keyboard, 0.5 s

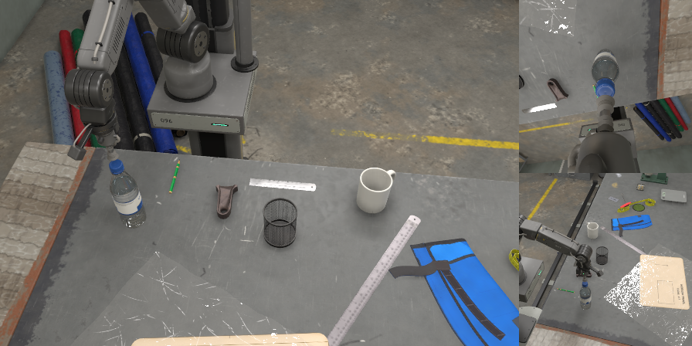R -342 864 784, 0 100 0, -99 0 13, 40. Base. Camera 1104, -1 76 65, 100 2 0

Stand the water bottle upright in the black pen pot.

> f24 x40
